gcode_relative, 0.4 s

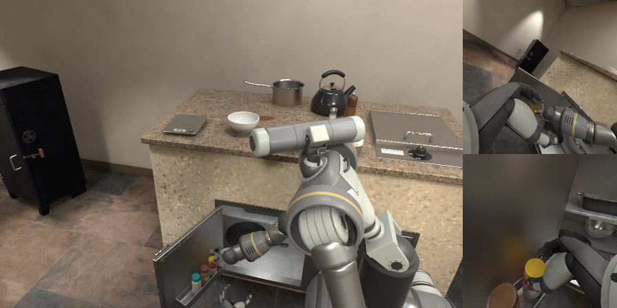R 718 -211 363, 55 5 -83, 9 -100 0, 32, tips 13 17 104, 20 62 105, 5 61 105, -8 34 52, -18 33 47. L 492 161 648, -17 -97 -17, -98 18 0, 63, tips 13 -2 104, 20 -77 105, 5 -77 105, -8 -33 56, -18 -33 50. Camera 305 885 1589, 24 -84 -48, -96 -27 -1

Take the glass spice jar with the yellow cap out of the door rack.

T1 G91 G1 X-13.0 Y8.1 Z71.0 A-0.2 B-0.6 C3.4 S16.6
T1 M100 (ring) 0.1 0.0 -2.1
T1 M100 (little) -0.6 -0.3 -2.2
T2 G91 G1 X0.0 Y0.0 Z0.0 A0.0 B0.0 C0.0 S63.3
